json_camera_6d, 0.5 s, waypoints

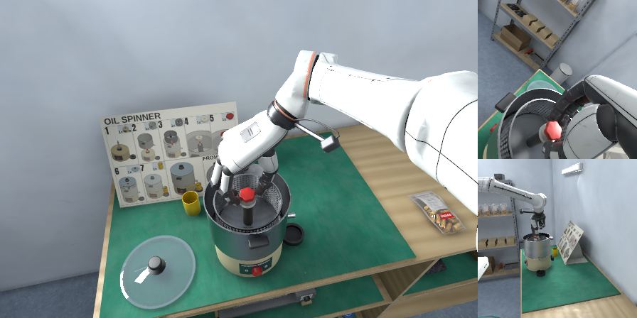R 19 76 659, 4 68 73, -96 22 -15, 40, tips 21 36 177, 34 97 178, 9 97 178, -14 58 94, -30 56 84. Base. Camera 789, -4 -70 -71
{"arm": {"position": [0.019, 0.076, 0.659], "rotation": [0.261, 0.699, -0.666, -0.965, 0.216, -0.151], "gripper": 0.040, "thumb": [0.021, 0.036, 0.177], "index": [0.034, 0.097, 0.178], "middle": [0.009, 0.097, 0.178], "ring": [-0.014, 0.058, 0.094], "little": [-0.030, 0.056, 0.084]}, "base": [0.000, 0.000, 0.000]}

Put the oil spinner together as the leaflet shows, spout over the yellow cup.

{"arm": {"position": [0.018, 0.077, 0.659], "rotation": [0.551, 0.585, -0.594, -0.834, 0.415, -0.364], "gripper": 0.040, "thumb": [0.022, 0.035, 0.177], "index": [0.034, 0.097, 0.178], "middle": [0.009, 0.097, 0.178], "ring": [-0.014, 0.058, 0.094], "little": [-0.030, 0.056, 0.085]}, "base": [0.000, 0.000, 0.000]}
